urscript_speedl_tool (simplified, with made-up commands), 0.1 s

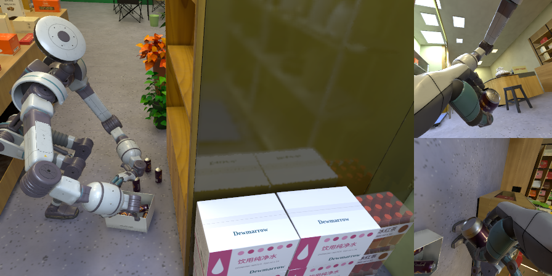R -467 1243 1095, -35 51 79, -87 14 -48, 50, tips 21 18 153, 30 88 154, 7 89 155. L -466 1209 1158, -47 47 -74, -6 83 56, 72, tips 21 -12 153, 30 -104 155, 6 -104 155. Base. Camera 1657, 4 56 83, 100 -7 0

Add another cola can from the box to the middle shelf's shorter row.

right: speedl(in_tool([0.000, 0.000, 0.000, 0.00, 0.00, 0.00]), a=5)
right: rq_move(180)
right: set_thumb([0.011, 0.000, 0.000])
right: set_index([0.003, 0.018, 0.007])
right: set_middle([0.001, -0.017, -0.018])
left: speedl(in_tool([0.007, -0.004, 0.075, 0.00, 0.00, 0.00]), a=5)
left: rq_move(100)
left: set_thumb([0.000, 0.000, 0.000])
left: set_index([0.000, 0.000, 0.000])
left: set_middle([0.000, 0.000, 0.000])
set_base([0.000, 0.000, 0.00])
